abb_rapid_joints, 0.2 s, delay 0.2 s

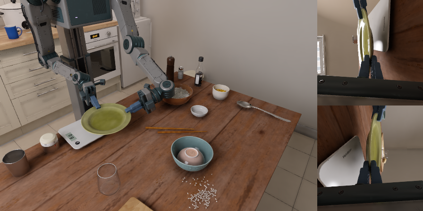R joints -24 -7 116 -41 -22 127, 474 -262 81, 92 -26 -28, 27 -8 96, 4. L joints 43 -20 29 58 -89 -15, 602 -191 82, -35 -89 -29, 10 28 -96, 4. Torso joints 830. Camera 1205 -719 631, -53 65 -55, 77 64 2
T_ROB_R: MoveAbsJ [-24.5,-7.1,116.2,-41.0,-21.8,126.6], vmax, fine, tool0;
T_ROB_R: g_MoveTo 4.0;
T_ROB_L: MoveAbsJ [42.9,-19.5,29.4,57.8,-88.7,-15.4], vmax, fine, tool0;
T_ROB_L: g_MoveTo 3.9;
Set_torso [830.5];

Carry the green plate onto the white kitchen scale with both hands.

T_ROB_R: MoveAbsJ [-29.7,-9.6,113.0,-66.9,-18.6,151.9], vmax, fine, tool0;
T_ROB_R: g_MoveTo 0.0;
T_ROB_L: MoveAbsJ [41.4,-20.8,25.5,54.9,-88.7,-20.5], vmax, fine, tool0;
T_ROB_L: g_MoveTo 0.1;
